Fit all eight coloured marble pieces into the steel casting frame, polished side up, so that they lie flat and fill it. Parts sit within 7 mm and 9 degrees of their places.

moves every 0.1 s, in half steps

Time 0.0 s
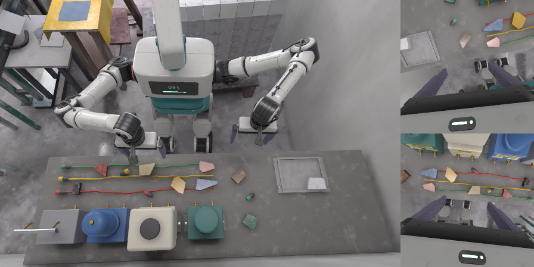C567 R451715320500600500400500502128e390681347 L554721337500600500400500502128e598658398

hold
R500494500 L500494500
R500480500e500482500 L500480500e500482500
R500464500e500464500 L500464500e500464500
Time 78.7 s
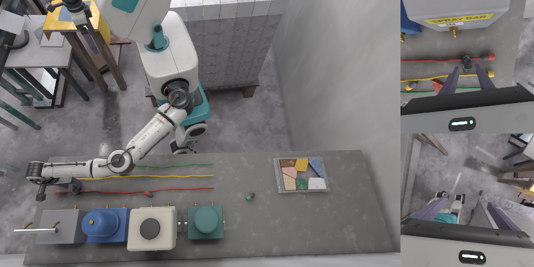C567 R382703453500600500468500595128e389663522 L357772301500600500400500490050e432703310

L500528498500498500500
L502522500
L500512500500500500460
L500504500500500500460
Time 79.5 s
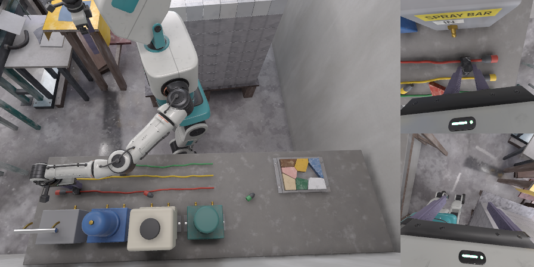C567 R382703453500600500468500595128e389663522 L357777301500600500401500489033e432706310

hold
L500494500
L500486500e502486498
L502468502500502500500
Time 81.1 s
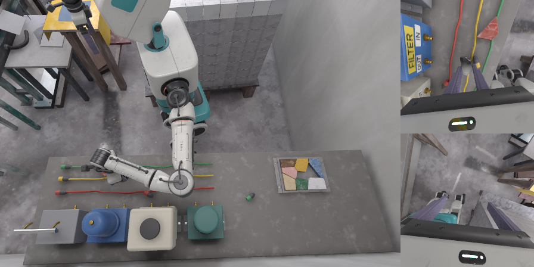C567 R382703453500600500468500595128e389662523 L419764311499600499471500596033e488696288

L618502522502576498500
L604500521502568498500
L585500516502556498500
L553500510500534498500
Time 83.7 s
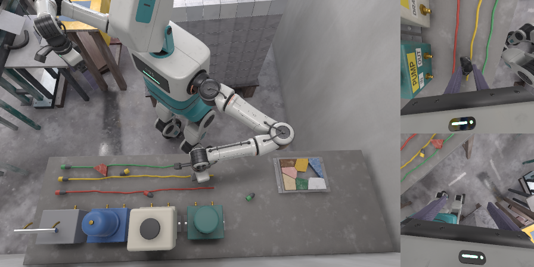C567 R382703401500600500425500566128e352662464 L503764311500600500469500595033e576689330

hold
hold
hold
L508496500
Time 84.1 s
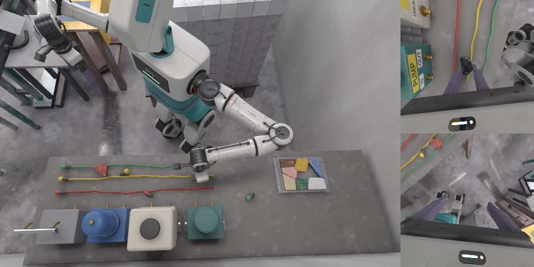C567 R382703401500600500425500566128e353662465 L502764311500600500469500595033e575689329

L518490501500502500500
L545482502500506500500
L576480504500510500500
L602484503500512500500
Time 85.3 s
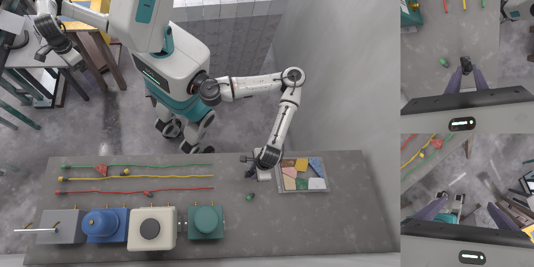C567 R382702401500600500425500566128e353662465 L569760312500600500496500600033e591678382

L623500503500516498500
L623500503500516498500
L623500503500514498500
L623500503500514498500
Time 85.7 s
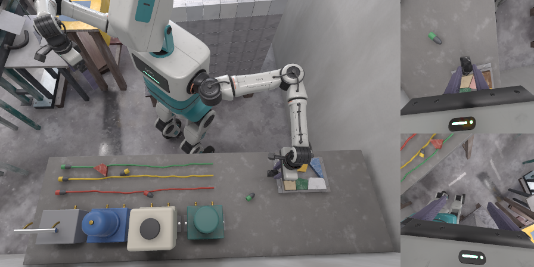C567 R381703401500600500425500566128e352662465 L596760313499600500507500600033e591679387

L623498503500516498500
L623498503500516498500
L618500502500514498500
L604508500499512496500
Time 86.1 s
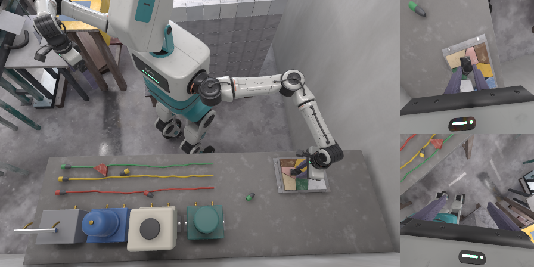C567 R382703401500600500425500566128e352662465 L622760314499600500517500599033e591682382

L586518500501512496500
L555528498
L528536497500504498500
L509528496
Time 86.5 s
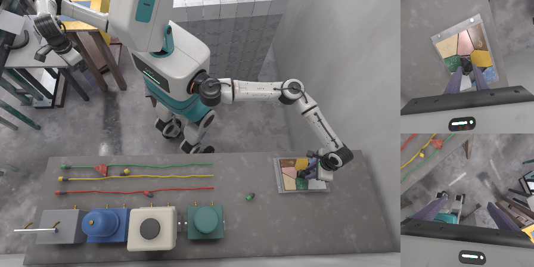C567 R382703401500600500425500566128e353662465 L633767314500600500522500598033e592687376

L502516498
hold
L498502498
hold
hold
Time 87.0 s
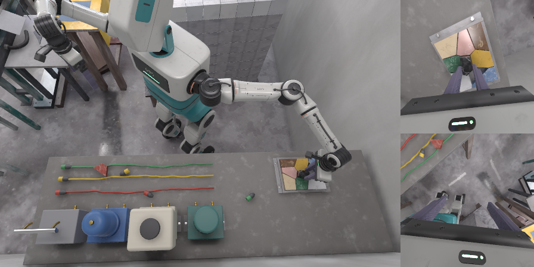C567 R382703401500600500425500566128e353662465 L633769313500600500522500598033e592688375

hold
L502502500
L502506500
L500508500
L500510500
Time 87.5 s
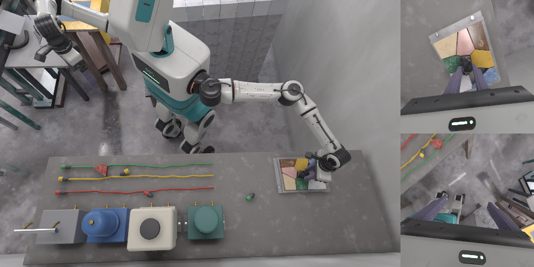C567 R382703401500600500425500566128e353662465 L633770313500600500522500598033e592689375

L500510500
L500510500
L500510500
L500510500
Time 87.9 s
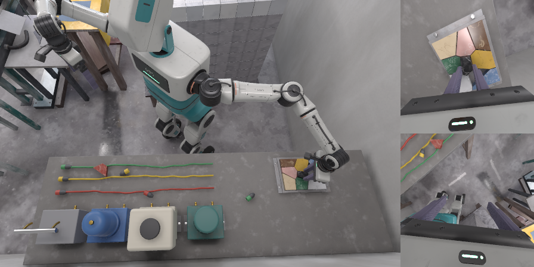C567 R382703401500600500425500566128e353662465 L633772313500600500522500598033e592690375

L500510500
L500508500
L500504500
hold
hold
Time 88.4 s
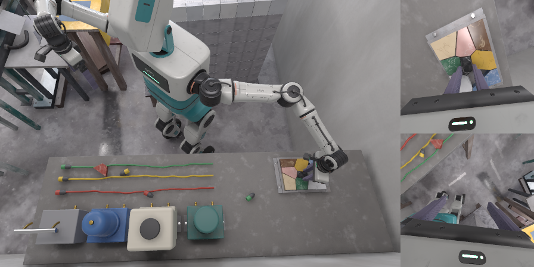C567 R382703401500600500425500566128e353662465 L633774313500600500522500598033e592691375

L500500500500502500514
L500500500500502500508
L500500500500500500500
hold
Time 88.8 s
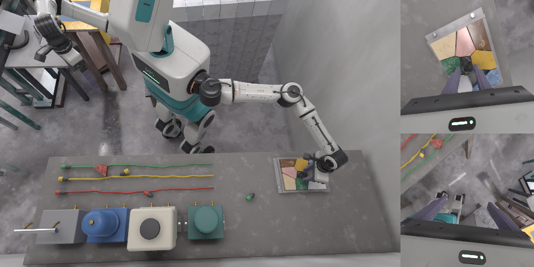C567 R382703401500600500425500566128e353662465 L633774313500600500523500597041e592691375

hold
hold
hold
L498494500
L494484499
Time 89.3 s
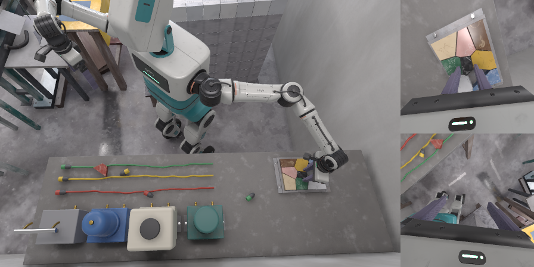C567 R382703401500600500425500566128e353662465 L633774313500600500523500597041e592691375

L477466498
L456452496500502500517
L426450494500504500500
L397456491500504502500
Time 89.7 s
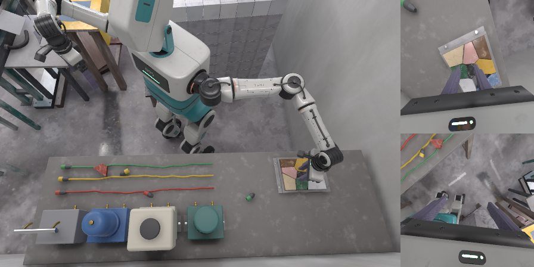C567 R382703401500600500425500566128e353662465 L623764312501600500524500597041e592685380

L382472490500504502500
L376490491500504502500
L374500492500504502500e498494509
L374500492500504502500e499498496
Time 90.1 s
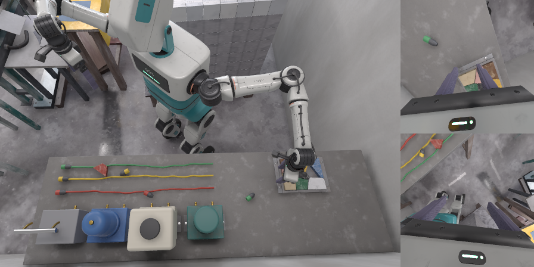C567 R382703401500600500425500566128e353662465 L593761311501600500528500596058e591680385

L375500494500506502500e500496490
L373500494e501498475
L373502494501504504500
L373502494501506504500
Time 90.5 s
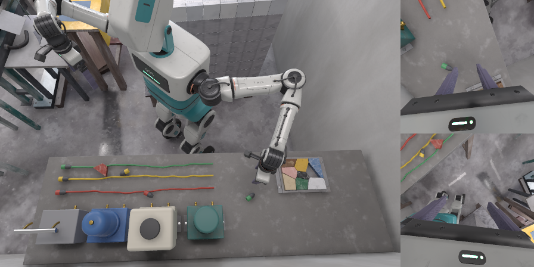C567 R382702401500600500425500566128e353662465 L566761310501600500531500595058e591679381

L373502494500506502500
L373500496500504502500
L375500497500504502500e495514420
L375500497500506502500e488522407
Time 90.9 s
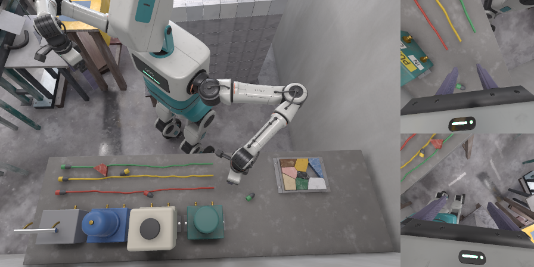C567 R382703401500600500425500566128e353662465 L538761310501600500535500594058e590680365

L376500499500506502500e475524393
L374502502500504502500e466526386
L374502502500504502500e453532381
L376500501500504502500
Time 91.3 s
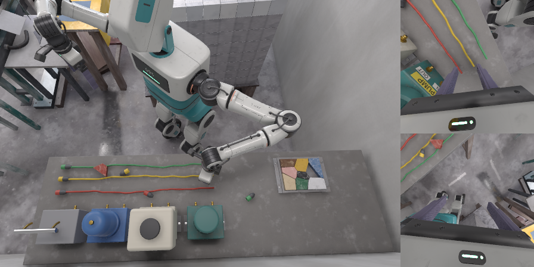C567 R382702401500600500425500566128e353662465 L511761310501600500538500592058e582686340

L376500501500504502500
L374500504500506502500
L374500504
L375500506500504500500
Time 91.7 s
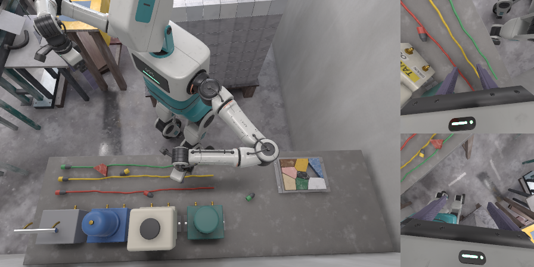C567 R382703401500600500425500566128e353662465 L487761311500600500541500591058e561695316

L375500508500506500500
L375500508500506502500
L375500508498506502500e376516457
L376500510498506502500e372510470
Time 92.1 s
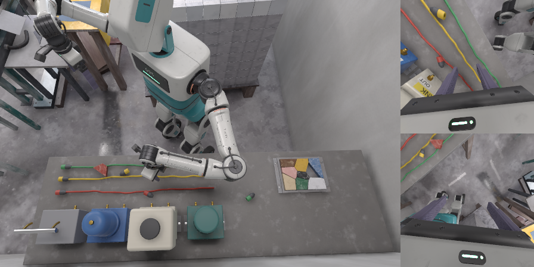C567 R382702401500600500425500566128e353662465 L459761313501600500544499590058e533701303

L376500510e376508481
L376500510500504502500e378506493
L376500510500506502500e376500503
L374500512498506502500
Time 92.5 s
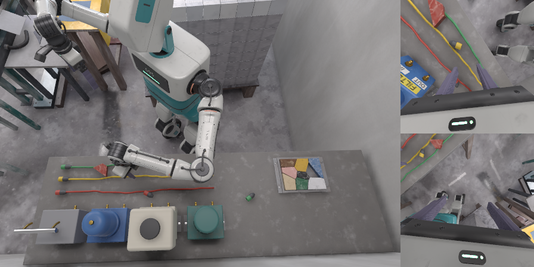C567 R382703401500600500425500566128e353662465 L429761316501600501548499588058e505702301

L374500512498506502500
L376500512498506502500
L376502514498504502500
L378502513498504502500
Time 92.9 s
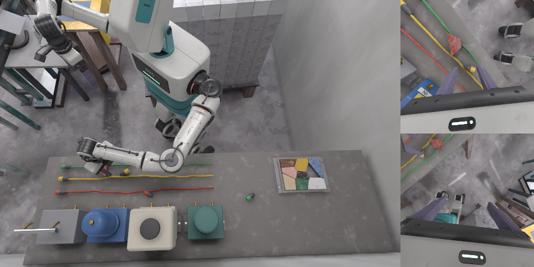C567 R382702401500600500425500566128e353662465 L401761320502600501551499586058e478701309

L390510511498506502500
L410522509
L442536505499502504500
L471544499
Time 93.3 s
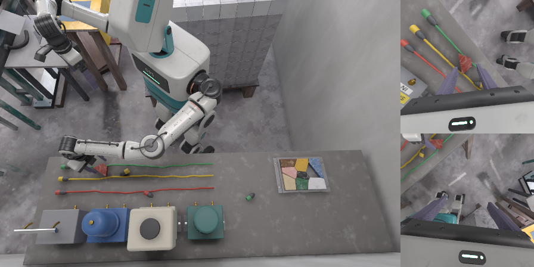C567 R381703401500600500425500566128e353662465 L385766323501600501553499585058e460701323

L489536496
L497520496
L500508498
hold
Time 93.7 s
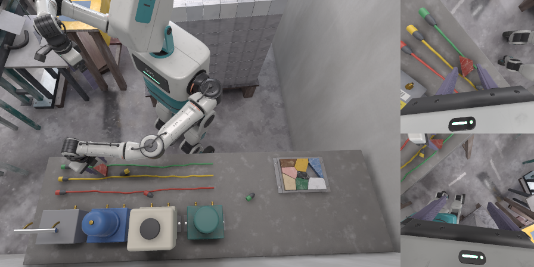C567 R382703401500600500425500566128e353662465 L384770323500600500553500585058e459703324

hold
L502508498
L502516498500502500500
L502524498
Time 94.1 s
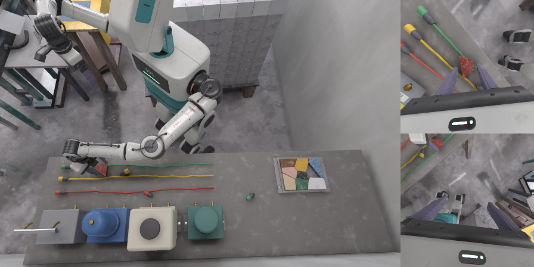C567 R382703401500600500425500566128e353662465 L385773322500600500554500584058e460704324

L500528500e498506502
L500522500
L500512500
L500506500
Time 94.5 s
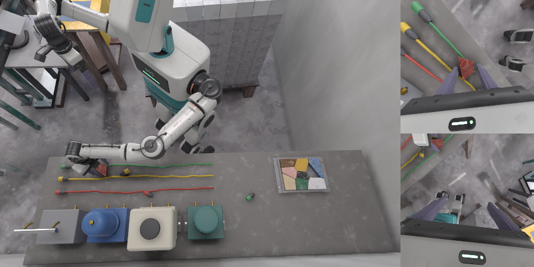C567 R382703401500600500425500566128e353662465 L385777322500600500554500584058e460705324

hold
L500500500500500500460
L500500500500500500460
L500500500500500500460
hold
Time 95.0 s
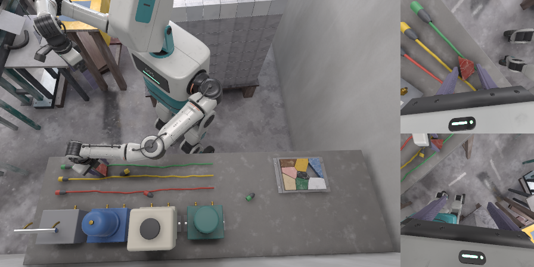C567 R382703401500600500425500566128e353662465 L385777322500600500554500584045e460706324

L500500500500500500460
L500500500500500500490
L500500500500500500490
L500494500500500500490
L500488500
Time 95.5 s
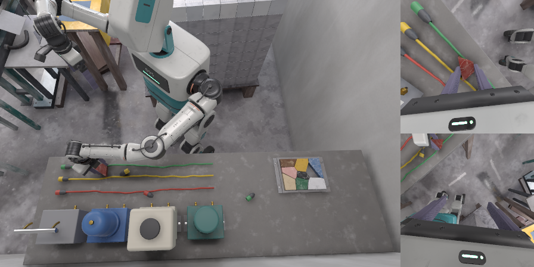C567 R381703401500600500425500566128e353662465 L385776322500600500554500584041e460705324

L500478500
L500474500
L500474500
L500478500
